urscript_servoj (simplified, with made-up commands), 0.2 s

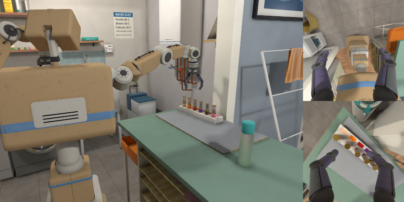R joints -37 121 -32 28 -35 74 -148, 243 -816 192, 13 -11 -98, -66 -75 0, 75, tips 0 -48 147, 0 43 147. L joints 144 -12 -128 64 -74 67 -113, 404 70 285, 0 0 -100, 0 -100 0, 126, tips 0 75 146, 0 -74 147. Torso joints 479. Base. Camera -961 -63 501, 90 -34 -27, -36 -93 -2
right: servoj([-0.6517, 2.1151, -0.5657, 0.4911, -0.6056, 1.2934, -2.5766])
right: rq_move(104)
right: set_thumb([0.000, -0.048, 0.147])
right: set_index([0.000, 0.043, 0.147])
left: servoj([2.5155, -0.2053, -2.2298, 1.1166, -1.2931, 1.1629, -1.9760])
left: rq_move(0)
left: set_thumb([0.000, 0.075, 0.146])
left: set_index([0.000, -0.074, 0.147])
set_torso([0.479])
set_base([0.000, 0.000, 0.0000])

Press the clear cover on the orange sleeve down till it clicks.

right: servoj([-0.6684, 2.1398, -0.6538, 0.3613, -0.5439, 1.4656, -2.5325])
right: rq_move(0)
right: set_thumb([0.000, -0.075, 0.146])
right: set_index([0.000, 0.070, 0.147])
left: servoj([2.5136, -0.2055, -2.2286, 1.1164, -1.2930, 1.1609, -1.9747])
set_base([0.000, 0.000, 0.0002])
